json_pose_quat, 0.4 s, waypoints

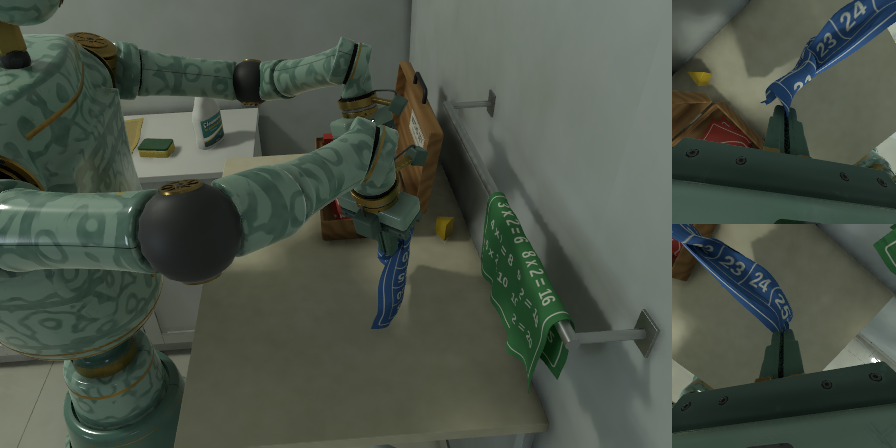R 553 -110 243, 19 24 -95, 76 -65 -1, 2. L 557 90 244, 17 -25 -95, -81 -59 1, 3. Base. Camera 437 -788 805, 4 80 -60, 100 -8 -4
{"right": {"position": [0.553, -0.110, 0.243], "rotation": [0.069, -0.897, -0.415, -0.136], "gripper": 0.002}, "left": {"position": [0.557, 0.090, 0.244], "rotation": [0.074, 0.881, -0.447, 0.134], "gripper": 0.003}, "base": [0.000, 0.000, 0.000]}

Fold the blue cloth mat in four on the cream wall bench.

{"right": {"position": [0.575, -0.121, 0.285], "rotation": [0.080, -0.878, -0.446, -0.153], "gripper": 0.000}, "left": {"position": [0.577, 0.083, 0.285], "rotation": [0.082, 0.870, -0.462, 0.151], "gripper": 0.005}}
